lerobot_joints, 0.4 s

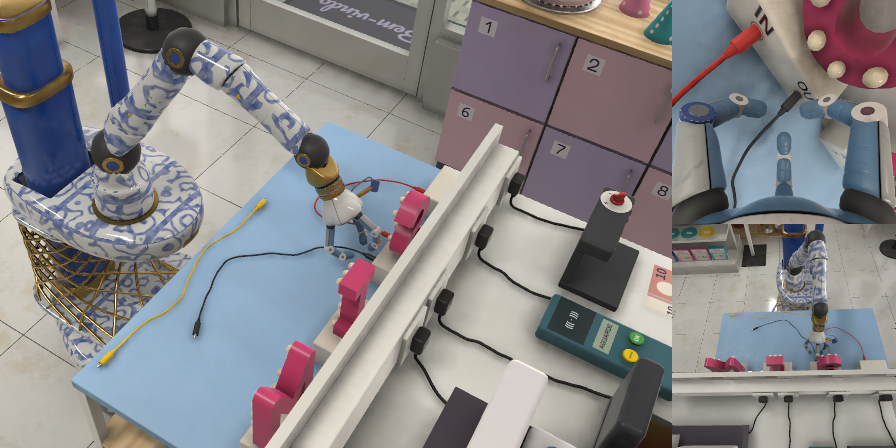R joints -34 27 -29 96 9 24 69, 672 87 43, 60 -4 -80, 33 -89 30, 40, tips 0 -29 134, 24 14 133, -24 14 132. Torso joints 305. Base. Camera 1065 -895 1225, -30 62 -72, 86 50 8
{"j1.pos": -33.9, "j2.pos": 27.1, "j3.pos": -29.2, "j4.pos": 95.8, "j5.pos": 8.7, "j6.pos": 23.9, "j7.pos": 69.2, "grip.pos": 28, "thumb_x.pos": 0.0, "thumb_y.pos": -29.3, "thumb_z.pos": 133.6, "index_x.pos": 23.7, "index_y.pos": 13.5, "index_z.pos": 132.6, "middle_x.pos": -24.2, "middle_y.pos": 14.1, "middle_z.pos": 132.2, "t1.pos": 304.7, "forward.pos": 0.0, "left.pos": 0.0, "turn_left.pos": 0.0}

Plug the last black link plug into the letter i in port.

{"j1.pos": -48.5, "j2.pos": 20.0, "j3.pos": -44.5, "j4.pos": 103.2, "j5.pos": -1.0, "j6.pos": 28.4, "j7.pos": 85.5, "grip.pos": 28, "thumb_x.pos": 0.0, "thumb_y.pos": -27.9, "thumb_z.pos": 132.6, "index_x.pos": 23.6, "index_y.pos": 13.6, "index_z.pos": 132.4, "middle_x.pos": -24.7, "middle_y.pos": 14.6, "middle_z.pos": 132.2, "t1.pos": 304.6, "forward.pos": -0.3, "left.pos": 0.0, "turn_left.pos": 0.0}
